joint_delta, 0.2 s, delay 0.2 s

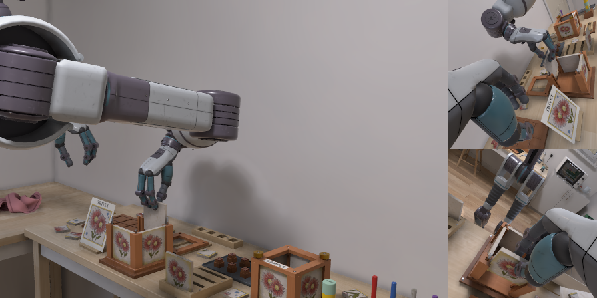R joints 88 -1 -97 67 118 -98 -117, 544 189 177, -4 0 -100, -99 -9 4, 3, tips 21 46 153, 35 69 154, 9 70 154. L joints 133 111 -129 121 104 -51 -40, 435 474 271, 13 -12 -98, -71 68 -17, 36, tips 22 -30 153, 34 -86 155, 9 -86 154. Torso joints 561. Base. Camera -369 -1225 652, 63 76 -18, 77 -64 2

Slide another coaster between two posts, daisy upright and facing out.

R481491480478486519478497t504533485i495482492m498483492 L501501502501500499500501t500500500i500501500m500500500 T499
